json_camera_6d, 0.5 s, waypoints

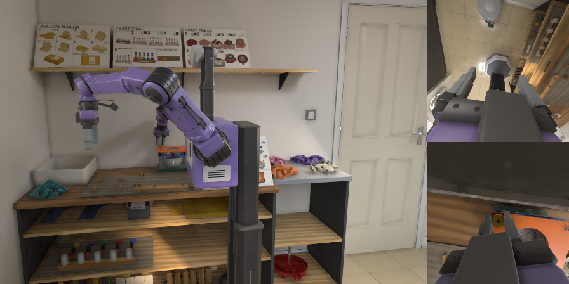R -367 16 2216, -16 87 46, 88 -8 46, 28. L -447 5 1178, 0 98 17, -18 -17 97, 94. Base. Camera 1417, 0 -98 -17
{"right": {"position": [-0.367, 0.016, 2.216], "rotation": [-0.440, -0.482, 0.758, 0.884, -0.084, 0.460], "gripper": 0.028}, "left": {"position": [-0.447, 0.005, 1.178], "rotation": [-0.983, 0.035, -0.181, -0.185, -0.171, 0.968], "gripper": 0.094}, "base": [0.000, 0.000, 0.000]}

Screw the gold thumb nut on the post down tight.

{"right": {"position": [-0.367, 0.016, 2.216], "rotation": [-0.059, -0.503, 0.862, 0.998, -0.013, 0.061], "gripper": 0.022}, "left": {"position": [-0.447, 0.005, 1.178], "rotation": [-0.983, 0.034, -0.181, -0.184, -0.171, 0.968], "gripper": 0.094}, "base": [0.000, 0.000, 0.000]}
